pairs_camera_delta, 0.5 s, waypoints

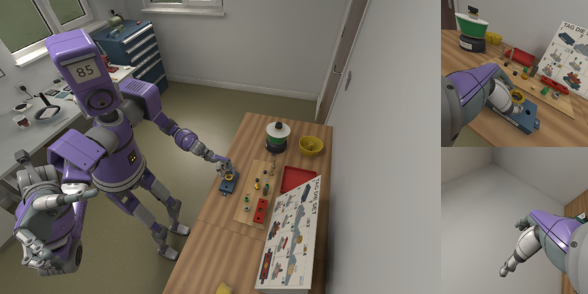R -253 127 378, 96 -6 -26, -16 67 -73, 96, tips 15 -12 123, 21 106 124, 4 106 125, -13 107 122. L 43 155 1179, 33 94 -6, -93 31 -21, 23, tips 14 -20 124, 15 -72 126, 6 -44 63, -10 -42 56. Base. Camera 1009, -7 -69 -72

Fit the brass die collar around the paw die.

R: position x=+0 y=+0 z=+0 | L: position x=+1 y=+6 z=+7 grip=-15 thumb thumb_x=+1 thumb_y=-11 thumb_z=-2 index index_x=+1 index_y=+11 index_z=-2 middle middle_x=+0 middle_y=+0 middle_z=+0 ring ring_x=+0 ring_y=+0 ring_z=+0 | base forward=+0 left=+0 turn_left=+0.0
